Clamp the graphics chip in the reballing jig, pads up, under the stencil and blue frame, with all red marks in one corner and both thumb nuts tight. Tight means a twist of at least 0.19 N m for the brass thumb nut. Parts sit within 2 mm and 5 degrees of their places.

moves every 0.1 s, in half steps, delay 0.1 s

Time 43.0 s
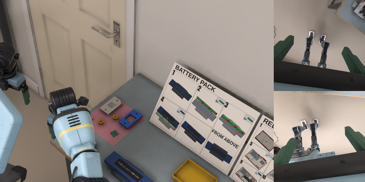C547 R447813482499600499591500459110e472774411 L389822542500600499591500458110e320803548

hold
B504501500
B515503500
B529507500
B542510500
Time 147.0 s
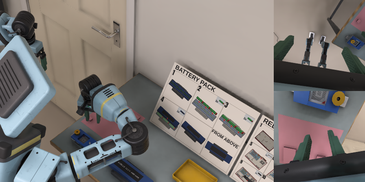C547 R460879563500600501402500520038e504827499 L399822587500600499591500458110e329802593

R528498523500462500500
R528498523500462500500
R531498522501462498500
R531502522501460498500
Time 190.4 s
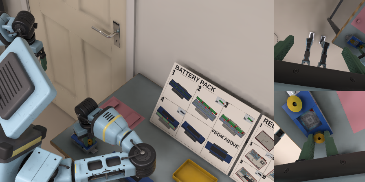C547 R456886536500600499587500550023e510835481 L399822587500600499591500458110e330803592

R500498500500592500500
R500498500500602500500
R500498500500604500500
R500498500500604500500e500494500
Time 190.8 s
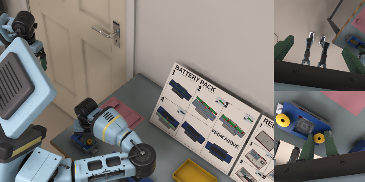C547 R456886537500600499600500492023e510836481 L399822587500600499591500458110e329803592

R501498498500604500500
R501498498500602500500
R501498498500602500500e500494500
R501498498500602500500
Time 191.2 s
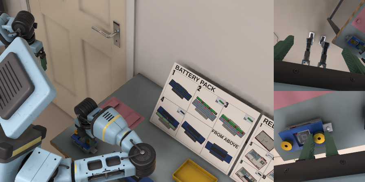C547 R456886537499600500566500425023e510835482 L399822587500600499591500458110e329803592

R501498498500604500500
R501498498500604500500
R501498498500604500500e499492497
R501498498500602500500
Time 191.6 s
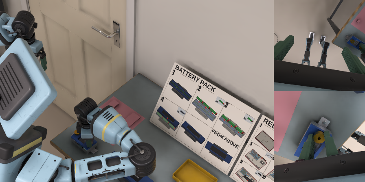C547 R456886538499600500494500400023e510835482 L399822587500600499591500458110e330803592

R499498497500602500500
R500498496500604500500
R500498496500604500500e500494496
R500498496500604500500 Le503504499
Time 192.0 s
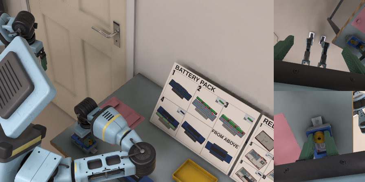C547 R456886538500600501426501433023e510834482 L399822587500600499591500458110e329802593

R500498496499580502500e501494498
R500498496497538501500 Le503508499
R500498496498510499500
hold
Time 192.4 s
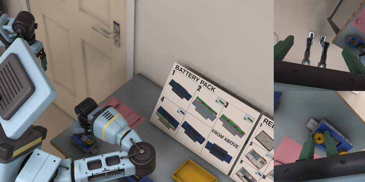C547 R457886538500600501402500482023e510833481 L399822587500600499591500458110e330803592

hold
R500498496500544500500
R500498496500582500500
R500498496498562499500
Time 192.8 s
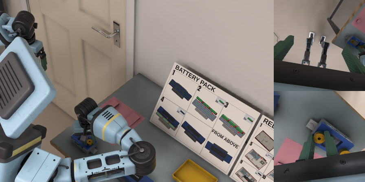C547 R457886538500600502400500495023e510832481 L399822587500600499591500458110e330803592

R499498495497524501500
hold
hold
R499498495500544500500
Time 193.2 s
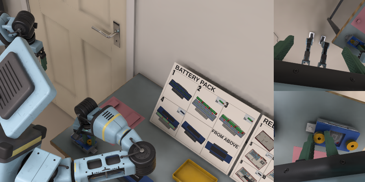C547 R457886538501600501403500523023e510833481 L399822587500600499591500458110e330803592

R498498496500582500500
R498498496499562502500
R498498496499524502500
hold
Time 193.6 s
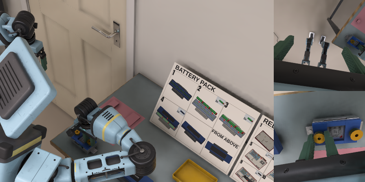C547 R457886538501600501419500558023e510833481 L399822587500600499591500458110e330803592

hold
R498498496499546502500
R499498497499584502500e500494500
R499498497499562502500
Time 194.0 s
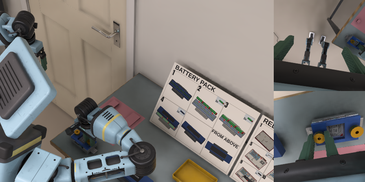C547 R458886537501600501429500570023e510833481 L399822587500600499591500458110e330803592

hold
hold
hold
R499498497500546500500
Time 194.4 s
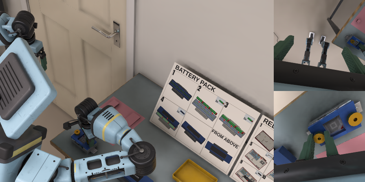C547 R457886537501600501450500587023e510832481 L399822587500600499591500458110e330803592

R499498497500584500500
R499498497500562500500
R499498497500524500500
hold
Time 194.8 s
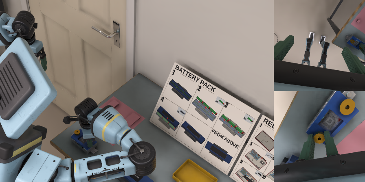C547 R457886537501600500487500599023e510833481 L399822587500600499591500458110e330803592

hold
R499498497499546502500e500492500
R499498497499584502500
R499498497500562500500
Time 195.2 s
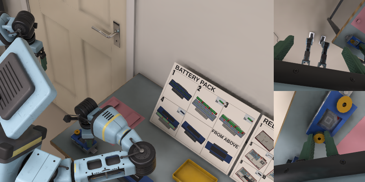C547 R457886537501600500502500600023e510832481 L399822587500600499591500458110e330803592

R499498497498524499500
hold
hold
R499498497500500500540
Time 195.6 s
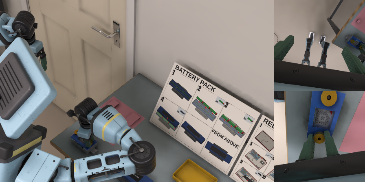C547 R457886537501600499530500596023e510832481 L399822587500600499591500458110e330803592

R499498497500500500540
R499498497500500500540
R500498500500500500540
R502500501500500500540
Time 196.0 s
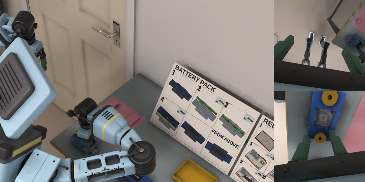C547 R457886536501600500530500595051e510832481 L399822587500600499591500458110e330803592

R500500500500500500540
R500500500500500500540
R500500500500500500535
hold
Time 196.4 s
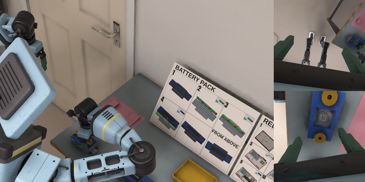C547 R457886536501600500530500595090e510832481 L399822587500600499591500458110e330803592

hold
R500498500
R500490500
R500478500
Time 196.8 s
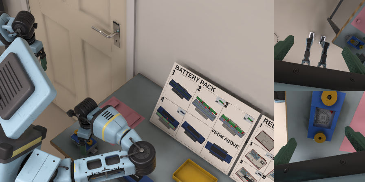C547 R457886536501600500530500595110e510832481 L399822587500600499591500458110e330803592

R499464502
R500452500
R505444496
R508438493
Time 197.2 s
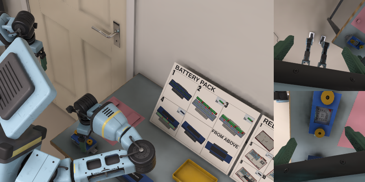C547 R457878536501600500530500595110e510829481 L399822587500600499591500458110e330803592

R513436489e498470483
R517434487
R517434487
R516440488
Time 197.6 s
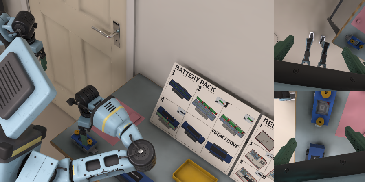C547 R460864534501600500530500595110e509823478 L399822587500600499591500458110e330803592

R513450489
R511460493
R506478494
hold
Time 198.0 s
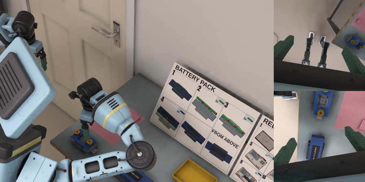C547 R463853532501600500530500595110e509820475 L399822587500600499591500458110e330803592

R500500500
hold
hold
hold
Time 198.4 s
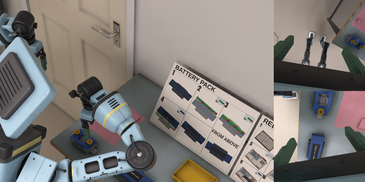C547 R463852531501600500530500595110e509820475 L399822587500600499591500458110e330803592

hold
hold
hold
hold
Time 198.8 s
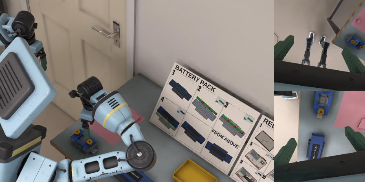C547 R463852531501600500530500595110e509820475 L399822587500600499591500458110e330803592

done
